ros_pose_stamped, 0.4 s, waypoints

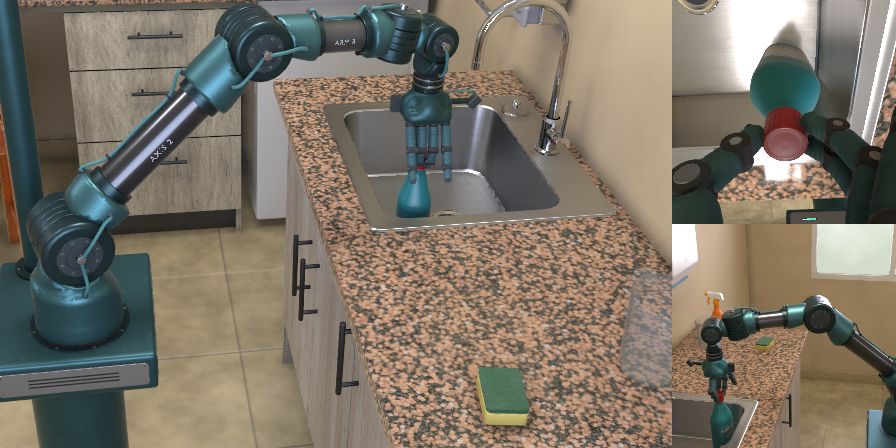R 687 185 93, 0 0 -100, -3 -100 0, 27, tips 0 -24 144, 35 88 141, 12 21 146, -12 21 146, -35 88 141. Camera 145 -1454 1050, 19 81 -55, 98 -19 5
pose: {position: {x: 0.6872, y: 0.1848, z: 0.0930}, orientation: {x: 1.000, y: -0.015, z: -0.002, w: 0.001}}
gripper: {position: 0.0267}
thumb: {thumb_x: 0.0000, thumb_y: -0.0240, thumb_z: 0.1436}
index: {index_x: 0.0345, index_y: 0.0881, index_z: 0.1406}
middle: {middle_x: 0.0115, middle_y: 0.0205, middle_z: 0.1461}
ring: {ring_x: -0.0115, ring_y: 0.0212, ring_z: 0.1460}
little: {little_x: -0.0345, little_y: 0.0880, little_z: 0.1407}

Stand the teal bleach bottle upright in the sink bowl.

pose: {position: {x: 0.6872, y: 0.1852, z: 0.0911}, orientation: {x: 1.000, y: -0.015, z: -0.003, w: 0.000}}
gripper: {position: 0.0301}
thumb: {thumb_x: 0.0000, thumb_y: -0.0257, thumb_z: 0.1439}
index: {index_x: 0.0345, index_y: 0.0894, index_z: 0.1392}
middle: {middle_x: 0.0115, middle_y: 0.0223, middle_z: 0.1464}
ring: {ring_x: -0.0115, ring_y: 0.0221, ring_z: 0.1459}
little: {little_x: -0.0345, little_y: 0.0885, little_z: 0.1404}
